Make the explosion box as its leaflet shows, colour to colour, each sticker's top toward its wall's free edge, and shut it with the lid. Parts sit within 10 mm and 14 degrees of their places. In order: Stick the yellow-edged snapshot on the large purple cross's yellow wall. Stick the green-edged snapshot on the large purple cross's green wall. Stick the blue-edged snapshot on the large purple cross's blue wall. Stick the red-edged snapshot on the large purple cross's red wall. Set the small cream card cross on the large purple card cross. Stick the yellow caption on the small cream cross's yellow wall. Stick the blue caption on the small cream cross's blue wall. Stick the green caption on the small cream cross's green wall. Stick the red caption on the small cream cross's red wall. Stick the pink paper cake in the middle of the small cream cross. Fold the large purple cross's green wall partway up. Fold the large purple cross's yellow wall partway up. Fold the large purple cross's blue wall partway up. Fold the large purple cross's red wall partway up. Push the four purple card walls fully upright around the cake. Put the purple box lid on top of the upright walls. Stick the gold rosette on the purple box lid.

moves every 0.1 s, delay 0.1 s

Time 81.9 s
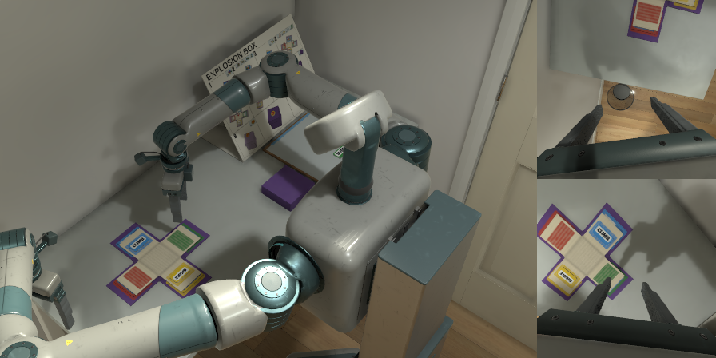C547 R445844545498600500494499600070e517764596 L372834449500600500594499467110e404750372

R571500542500457498500
R571500543500458499500
R571500543500458499500
R571500543500458499500
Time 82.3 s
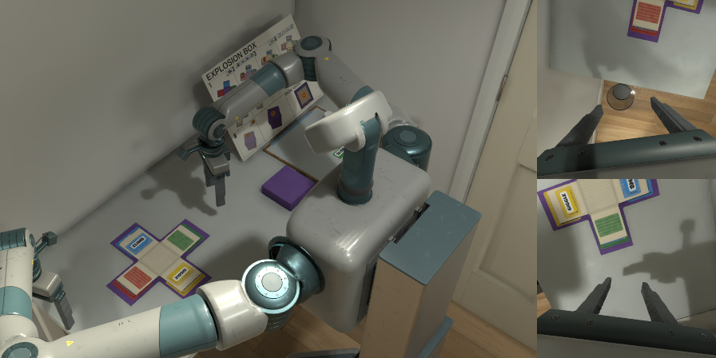C547 R468844559499600500447499585070e541762609 L372834449500600500594499467110e404751372

R570500542500457499500e578494521
R570500542500457499500e580491516
R570500542500458499500
R570499543500458499500
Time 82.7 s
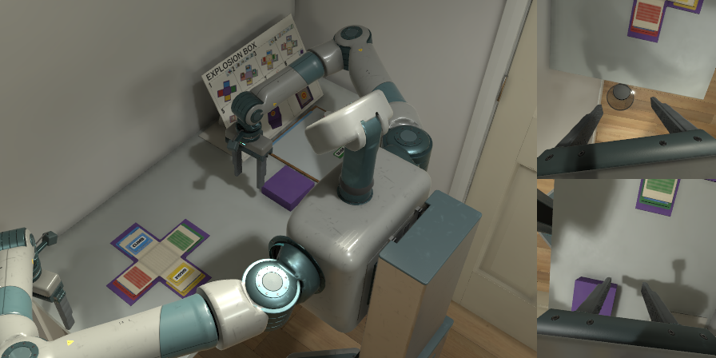C547 R495844575499600500410499543070e569760615 L372834449500600500594500467110e404750372

R570500542500458499500
R570500542500458499500
R569500542501458499500
R569499542501458499500
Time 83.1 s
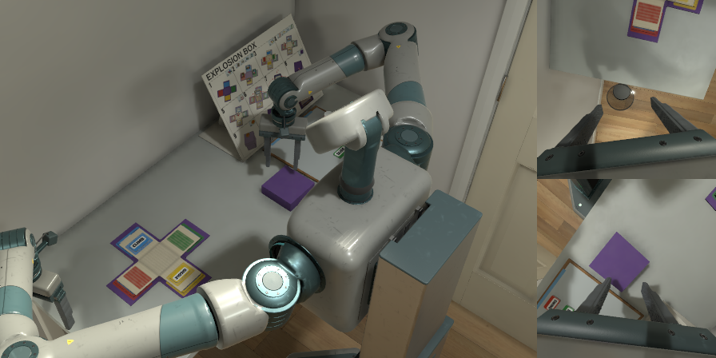C547 R518844590499600499400499495070e599759613 L372834449500600500594500467110e404750372

R569499542501457499500
R569499542500458499500
R566499540500459499500
R562501537501462499500
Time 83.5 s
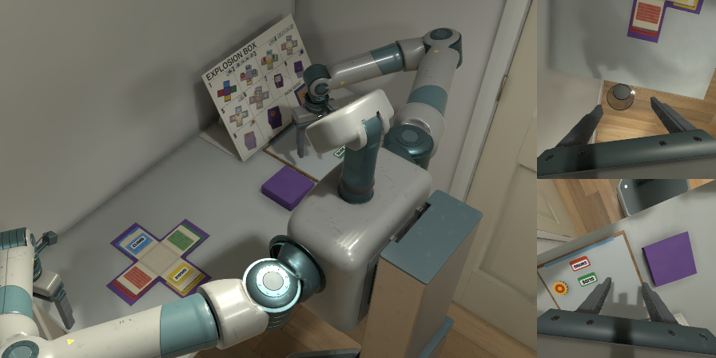C547 R539844602500600499411499453070e625759605 L372834449500600500594500467110e404750372

R552508531501468500500
R540515524501475500500
R524521514500485499500
R512521507
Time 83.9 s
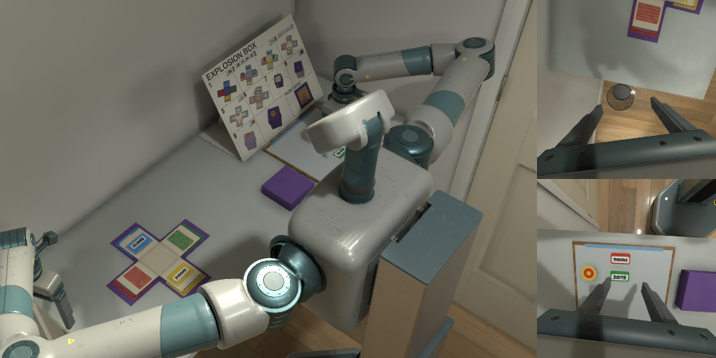C547 R556848613500600499435499424070e637760597 L372834449500600500594500467110e404750372

R504515502
R501508500501499500500
hold
hold
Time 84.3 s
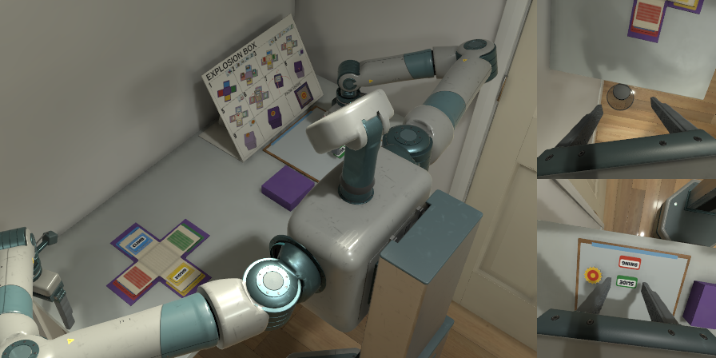C547 R557853614500600499437500422070e637761598 L372834449500600499594500467110e404750372

hold
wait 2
R500499499
R499499498
hold
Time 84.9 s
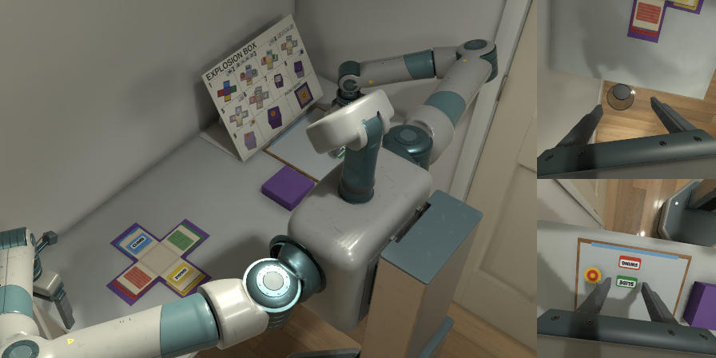C547 R557853613500600500437500422070e637761598 L372834449500600500594500467110e404750372

hold
hold
hold
R500507501500501500500
R499514502
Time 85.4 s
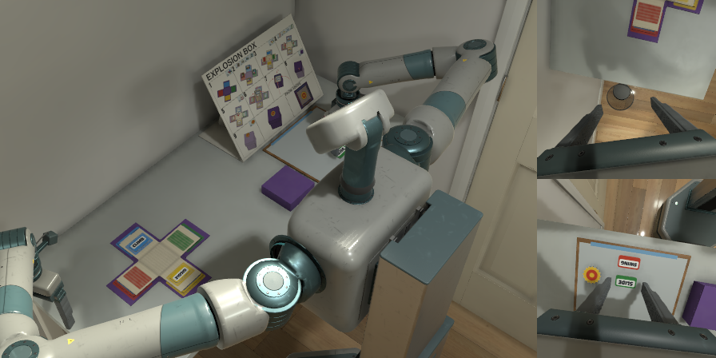C547 R557853613500600500437500422070e636761598 L372834449500600500594500467110e404750372

R499518501
R500516501
R500510500
R501504499500500501473
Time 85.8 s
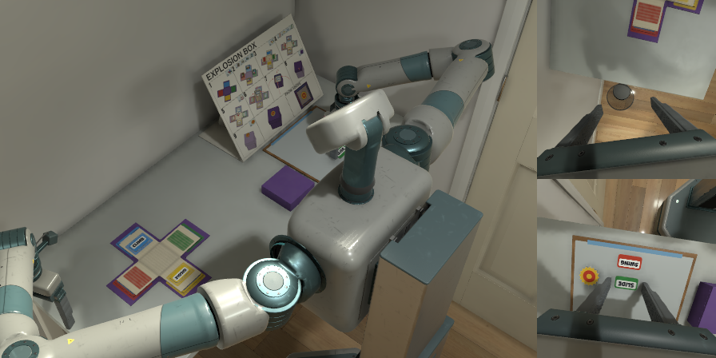C547 R556859614501600499436500423070e634762599 L372834449500600499594500467110e404750372

hold
hold
hold
hold
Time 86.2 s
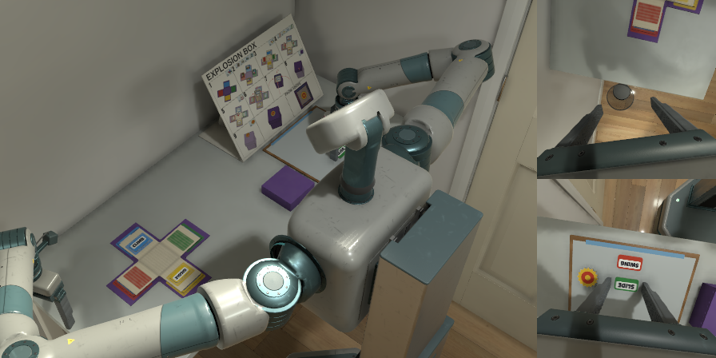C547 R556859614500600499436499423064e635762599 L372834449500600500594500467110e404750372

hold
R500498500
R500489500
R499478499
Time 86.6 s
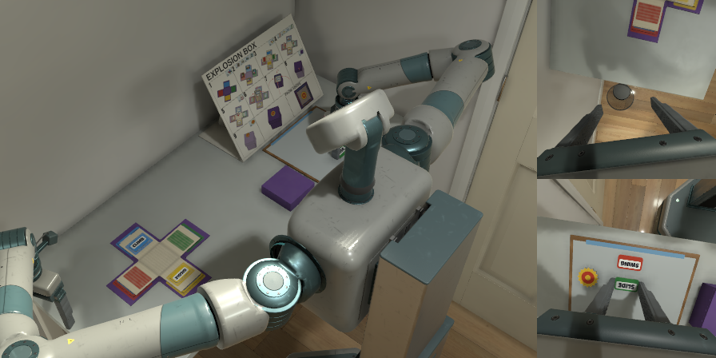C547 R556859614500600499436499423053e635761599 L372834449500600500594500467110e404750372

R493464493501503500500
R483456486500507500500
R469463475500513499500e477493514 Le500500502
R455476465500517499500e461493524
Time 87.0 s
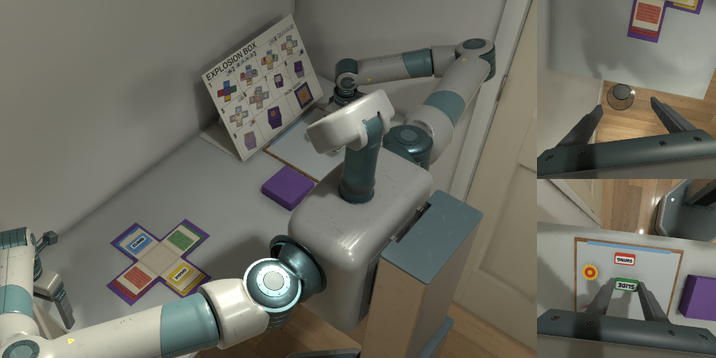C547 R549845609500600500429500429053e634760599 L372834449500600500594500467110e404750372

R444489457500521499500e443495529
R439495453500523500500e433495531
R437498451499525500500e424496528
R436499450499525501500
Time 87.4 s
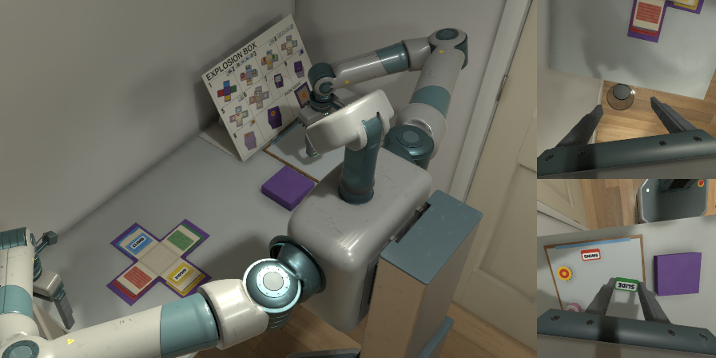C547 R531843596501600501415501448053e613758610 L372834449500600499594500467110e404750372

R436499449499525501500
R436499449500525501500
R436499450500525501500e410501508
R436500450500525501500e409503501
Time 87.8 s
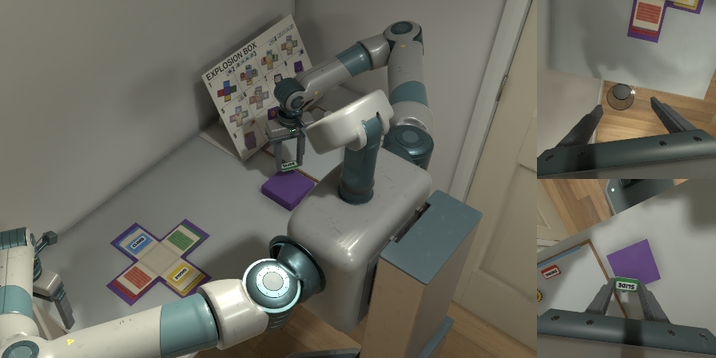C547 R509843579501600501403501475053e583758615 L372834449500600499594500467110e404750372

R436500450499525501500e411502495
R436499450499525501500
R436499450500525501500
R436499450500525501500
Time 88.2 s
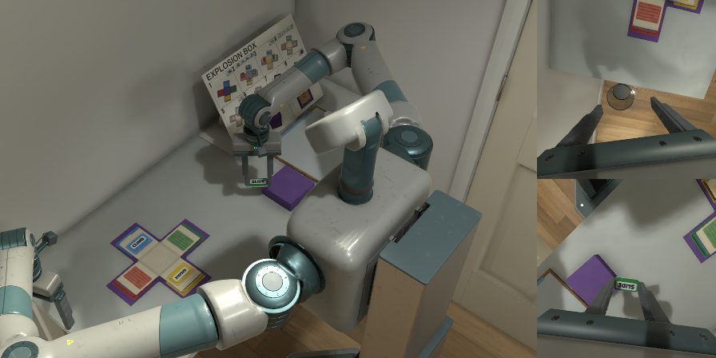C547 R487843562501600500400501504053e552759612 L372834449500600499594500467110e404750372

R436499450500525501500
R436499451500525501500e424506467
R436499451500525501500e429504464
R437499451500525502500e433504460
